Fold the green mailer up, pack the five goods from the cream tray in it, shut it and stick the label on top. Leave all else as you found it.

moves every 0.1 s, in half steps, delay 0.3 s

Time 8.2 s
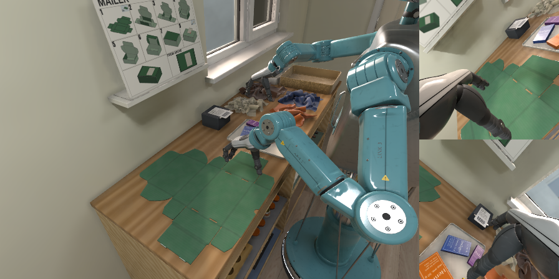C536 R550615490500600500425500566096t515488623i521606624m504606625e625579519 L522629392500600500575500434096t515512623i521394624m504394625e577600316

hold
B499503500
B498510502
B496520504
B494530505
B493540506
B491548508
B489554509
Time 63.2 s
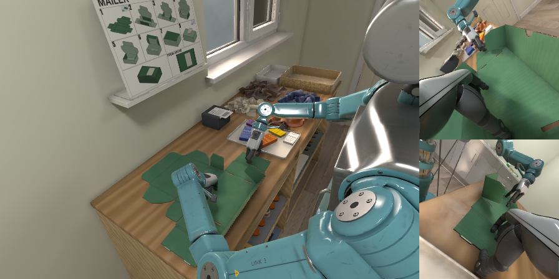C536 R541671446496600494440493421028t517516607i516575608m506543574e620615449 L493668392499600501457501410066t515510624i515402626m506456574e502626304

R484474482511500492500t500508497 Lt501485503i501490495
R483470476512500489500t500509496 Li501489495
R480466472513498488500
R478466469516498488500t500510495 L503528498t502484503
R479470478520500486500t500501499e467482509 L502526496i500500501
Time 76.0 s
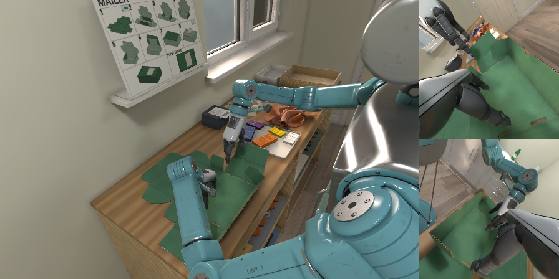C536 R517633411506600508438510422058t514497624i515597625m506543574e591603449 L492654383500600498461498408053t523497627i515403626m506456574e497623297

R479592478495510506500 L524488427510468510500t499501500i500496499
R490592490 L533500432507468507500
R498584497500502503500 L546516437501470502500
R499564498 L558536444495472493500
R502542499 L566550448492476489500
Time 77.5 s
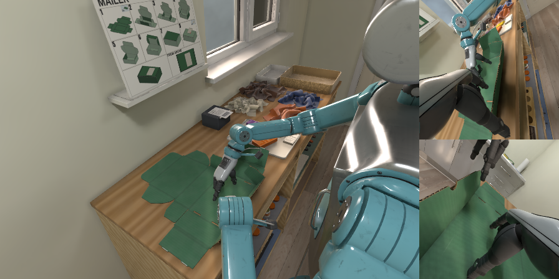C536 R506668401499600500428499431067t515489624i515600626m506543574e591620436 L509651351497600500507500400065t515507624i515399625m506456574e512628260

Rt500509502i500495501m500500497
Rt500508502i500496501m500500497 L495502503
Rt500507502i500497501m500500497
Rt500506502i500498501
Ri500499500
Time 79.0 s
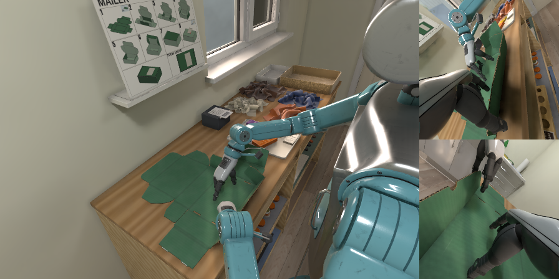C536 R506668401499600500428499431066t515490624i515598626m506544567e591620436 L503661355485598511506512401053t515499625i515407626m506456574e517629256

L478490531495518496500t501470498i502529498m500500497
Rt500513503i501493502 L486492532495520496500t500507499i500491499m500501500
L490492534492520496500t499517499m500500503
Rt500512503i501495501 L494492536492522496500t499523499m500500503
L500494537491522494500t498514498i499493499
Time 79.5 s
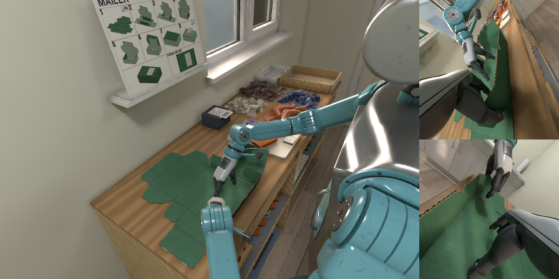C536 R506668400499600500428499431066t515489623i515597626m506545563e591620436 L496661362485598512490511401022t516480625i517430626m506456571e508627263

Rt500514503i500491502 L504496539491522494500t499508498
Rt500512503i500492502m500500499 L508496539493522493500t499503499
Rt500510502i500494501 L514498537493522493500t499499500
Rt500511502i500494501 L522500534493522493500t499497500
Rt500512502i501493501 L526502533491522491500t499495500
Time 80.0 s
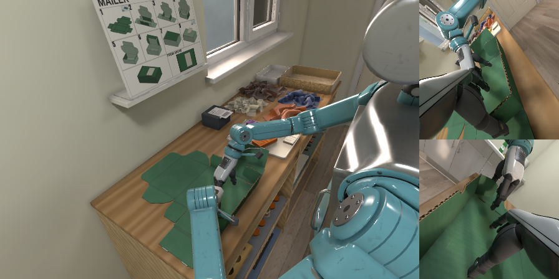C536 R506668401499600500428499431066t515491624i515598626m506545563e591620436 L496660371490599507473505404058t515505623i515409625m506456574e502626274

Rt500514503i501493502 L530504532491522491500t500495500
Rt500512503i501495501 L548510532494522495500t500495501
Rt500511503i500497501 L559514527497520495500t501495501
Rt500510502m500500501 L558518515
Rt500508502i500496501 L546518506498504497500t501495501
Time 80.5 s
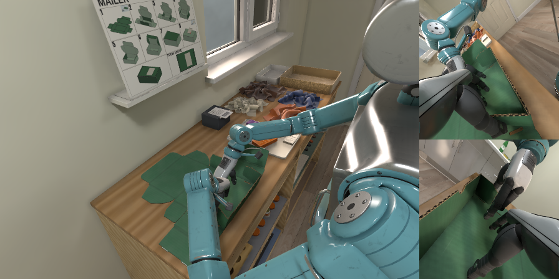C536 R506668400499600500428499431066t515490624i515597626m506545562e591620436 L503660379498600502454501411053t514501623i515409625m506456574e499625288

Rt500510502i500494501m500500502 L526512501t501496501
Rm500500501 L497502500
L460490496501498502500
Rt500509502i501496501 L431478490502494503500t501499500
Rt500507502i501498501 L426468479505482504500t501500500
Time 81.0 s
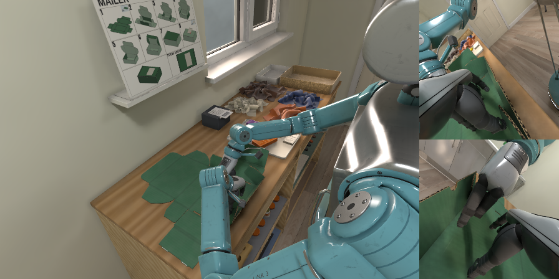C536 R506667401499600500428499431066t515491624i515598626m506545564e591620436 L515663382500600500448500415049t514496624i515409625m506456574e502628293

Rt500506501m500499502 L435454475506474505500t500502500
Rt500505501i500499500m500499503 L458426476506476505500
Rt500506501i500498500m500499504 L461416484503486505500
Rt500508502i500497501m500500502 L435452492503496500500
Rt500508502i500499500 L404496500505506497500
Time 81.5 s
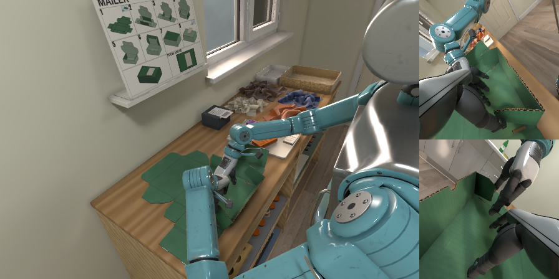C536 R506668401499600500428499431066t516490624i515598626m506544565e591620436 L500654377496600504459502409048t515496625i515409625m506456574e498624287

Rt500507502 L388518502505508494500
L384520502505510497500
Rt500505501i501499500m500500501 L384520502505510497500
Ri501500500m500500502 L394528502505508497500
Rt500504501 L421552503503506498500
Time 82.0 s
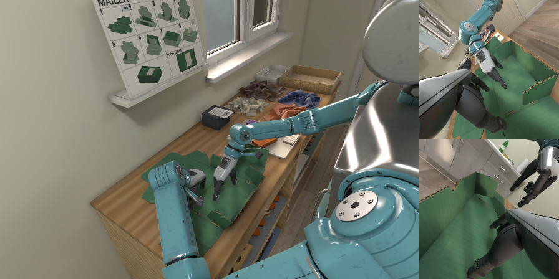C536 R506667401499600500428499431066t515490624i515599626m506544568e591620436 L480647375497600508459506409049t515497625i515409625m506456574e492617286

Rm500500502 L452566502
Ri500501500m500500502 L478546501
Rm500500502 L493518500
Rt500503501m500500502
hold
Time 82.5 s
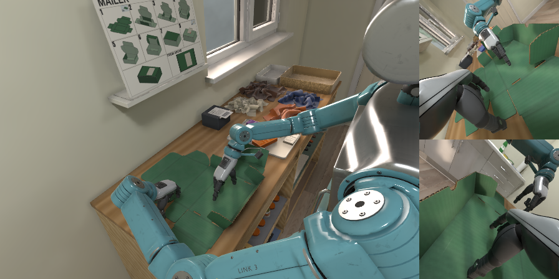C536 R506667401499600500428499431066t516490624i515599625m506544570e591620436 L460658375501599511454510412049t515497625i515409625m506456574e489614296

Li500501499
Rm500500501 L497514502t500498497i500507490
R507530503 L496530501t500493491i501512482
L497542502t501488482i501511484
L497542502i501503493
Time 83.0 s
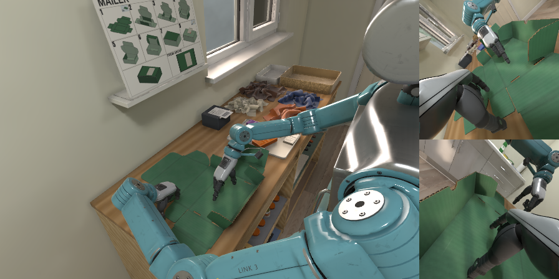C536 R506668401499600500428499431066t515490624i515599626m506544572e591620436 L460658375500599511454510412048t515496625i515410625m506456574e490614296

L498540501t500496492i501503498
L498536501t500497496
R505530504 L500532503t500499500i500501499
L500530503t500500499i500501499
L503524508t500499500
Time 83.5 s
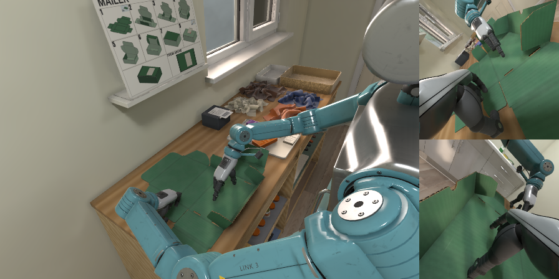C536 R506668401499600500428499431066t515490624i515599626m506544573e591620436 L459668375500599511454510412030t516484608i516423608m506456574e491616298

L507512513i500501500
L510512517500502500500t501498499
R504530502 L511512519t501498500
L510508515500500500500
R503530500 L510504515497500500500
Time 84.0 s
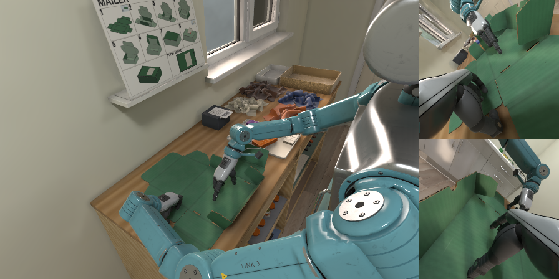C536 R506668401499600500428499431066t515490624i515599626m506544573e591620436 L460672377499599511454509412027t516482606i516425607m506456574e493617300

L509498513496500501500
L510488515493500505500t502496499
L512478516490498507500t502494498
Rt499509502i500498501 L512470521487498509500t502493497
Rt499514503i500492502m500500497 L516468526484498512500t502493496
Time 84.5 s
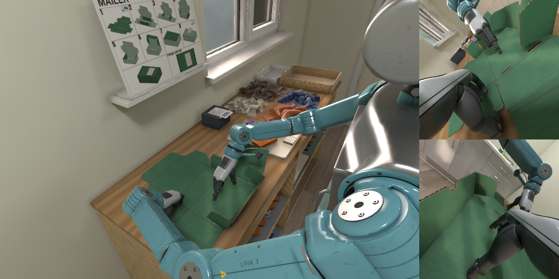C536 R506668400498600499428498431067t516489623i515598626m506544573e591620436 L461671378497600507454505411030t515485608i516425608m506456574e492617301

Rt500518503i501489502 L521468529484498512500t502492496
Rt500515503i501492501m500500497 L523470533484498512500t502492496
R507530503t500513503i501494501m500500497 L526476536483500510500t503492496
R508530504t500511503i501496501m500500497 L530484538481498511500t503493496
Rt500509502i501498501m500500497 L531494539482498513500
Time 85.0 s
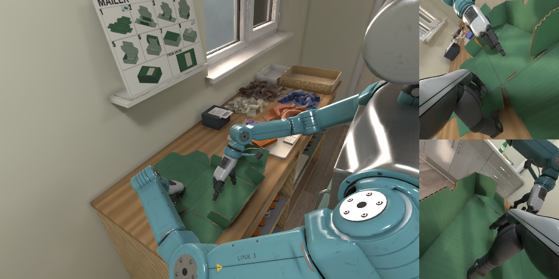C536 R506667400498600499428498431066t515490623i515597626m506544570e591620436 L462663380486599494456488411028t515483607i516425608m506456574e490614302

R506530505t500506502i501499501m500500497 L531504539482498513500
R506530505m500500499 L530512538483498510500t502499500
Rt500508502i501496501 L526518536489498505500t502501501
Rt500509502 L523522535499500498500t502503502
Ri500495501m500501499 L523526535509500491500t501504502
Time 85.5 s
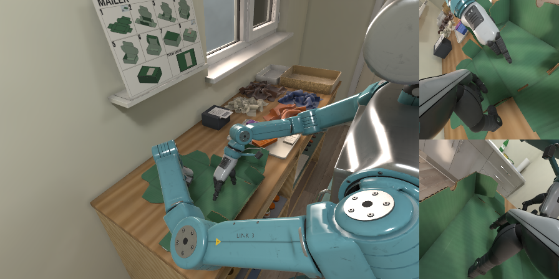C536 R506668401499600500428499431064t515491624i515598626m506544566e591620436 L468657388475594478459469414020t517475603i516425608m506456574e490609312

Rt500510502i500494501m500501498 L524528534518500487500t501505503
L521532529523500484500t500506503
Rt500510502i501495501m500500498 L519530530528502480500t499505502
Rt500510502i501496501 L517534524526502481500
Ri501497501 L510536517523502484500t499502501
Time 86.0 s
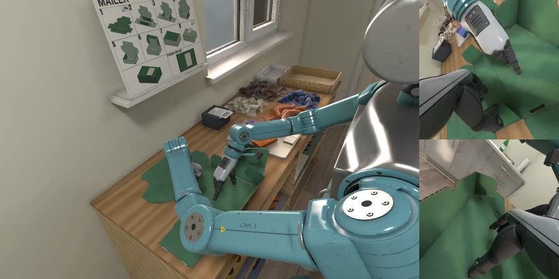C536 R506668400499600500428499431064t515491624i514597626m506545565e591620436 L475661398479596483458475413024t518479605i516425608m506456574e494610320

Rt500509502 L504534509518502487500t499501501
Ri501498501 L502532506511502492500t499500500
Rt500507502m500500501 L500524503507500495500
Ri501498501m500500502 Lt499499500
L496492498
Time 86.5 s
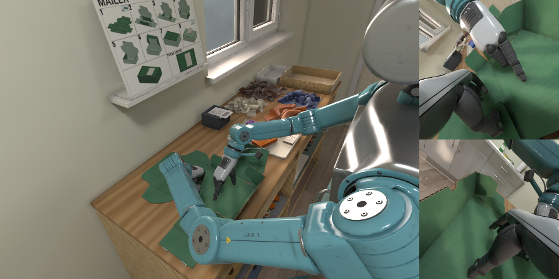C536 R506667401499600500428499431065t515491624i515597626m506545563e591620436 L479669403493600502454499411028t517483607i516425608m506456574e498616318

Rt500509502i500496501 L494464495
Rt500510502i500494501 L484432484t500499500
Rm500500499 L476420470
Rt500510502m500500498 L468438444
Rt500509502i501495501 L464466415
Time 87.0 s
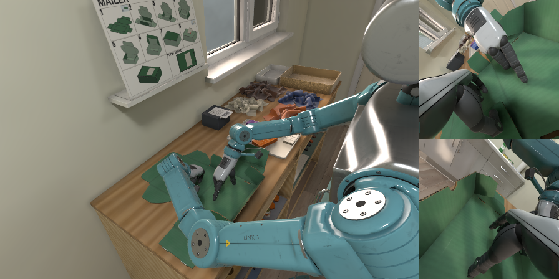C536 R506667401499600500428499431064t515492624i515598626m506545565e591620436 L479664402494600504454501411027t516482607i516425608m506456574e497617317

Rt500507502i501497501 L463486396
Rt500505501i501498500m500500501 L466494391500502497500t501500500
Rt500504501i501499500m500500503 L475504390502502496500e494502399
Rm500499504 L486514387504500495500
Rt500503501i500500501m500499504 L492526390503502493500
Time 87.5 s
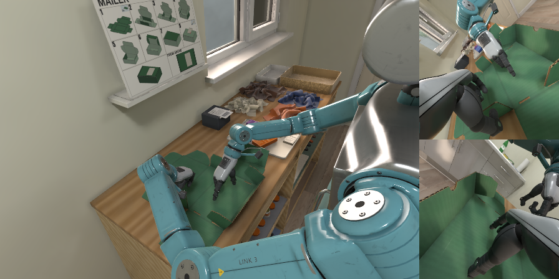C536 R506667401499600500428499431064t515492624i515598626m506545563e591620436 L471652382494600505454502411026t516482607i516425608m506456574e491615301

Rm500499504 L495534393501506492500
Ri500501500m500500503 L495552403500514490500
Rm500500503 L493570414498520487500
Rt500502501 L495560445497518490500
Rm500500502 L496528478
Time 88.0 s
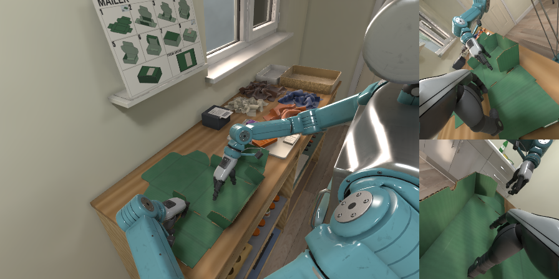C536 R506667401499600500428499431064t515492624i515599626m506543569e591620436 L468657354499600508452506413026t517482607i516425608m506456574e493616274

L499508498499502498500
L498502501
Rm500500501
L497506502
R507532503 L497520507503500498500
